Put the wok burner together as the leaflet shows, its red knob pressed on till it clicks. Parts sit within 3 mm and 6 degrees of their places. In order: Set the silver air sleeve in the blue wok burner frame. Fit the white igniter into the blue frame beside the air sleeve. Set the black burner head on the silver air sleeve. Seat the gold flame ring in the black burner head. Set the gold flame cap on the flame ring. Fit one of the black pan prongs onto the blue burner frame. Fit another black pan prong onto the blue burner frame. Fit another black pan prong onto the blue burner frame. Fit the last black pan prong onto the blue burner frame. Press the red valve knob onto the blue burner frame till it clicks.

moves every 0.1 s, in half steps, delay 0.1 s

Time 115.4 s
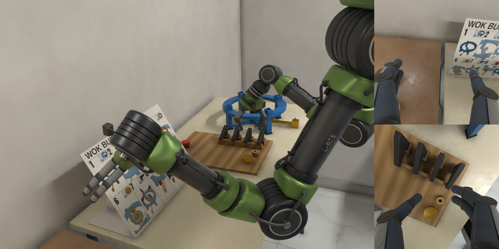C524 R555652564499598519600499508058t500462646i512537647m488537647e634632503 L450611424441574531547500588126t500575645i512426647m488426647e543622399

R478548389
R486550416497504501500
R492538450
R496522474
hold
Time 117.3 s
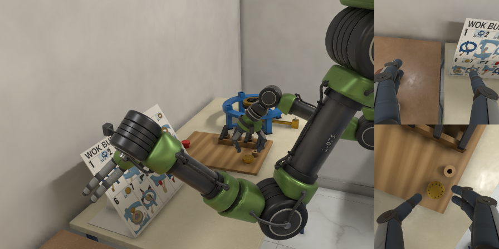C524 R550665543499598518600500504058t500462646i512537647m488537647e644631498 L450611424441574531547500588126t500575645i512426647m488426647e543622399

R500546500
R502534501
R502520501
hold
hold
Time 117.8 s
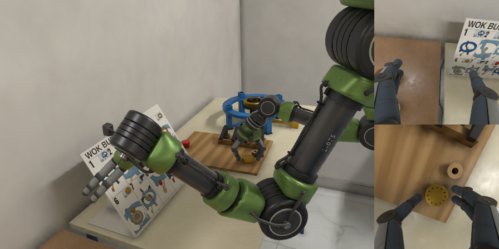C524 R550673543499598519600500504058t500462646i512537647m488537647e645631497 L450611424441574531547500588126t500575645i512426647m488426647e543622399

Rt500504500i500496500m500496500
Rt500505500i500495500m500495500
Rt500505500i500495500m500495500
Rt500505500i500495500m500495500
Rt500505500i500495500m500495500
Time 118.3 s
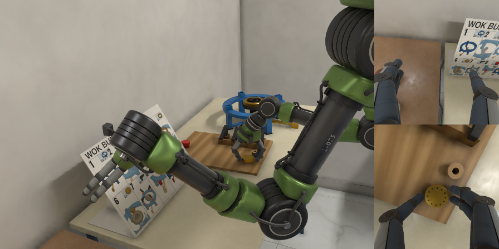C524 R550674543499598519600500504050t500466646i512533647m488533647e645631497 L450611424441574531547500588126t500575645i512426647m488426647e543622399

Rt500505500i500495500m500495500
Rt500505500i500495500m500495500
Rt500501500i500495500m500495500
Rt500503499i500498499m500498499
R503500499t500508498i500495499m500495499
Rt500513496i500493498m500492498
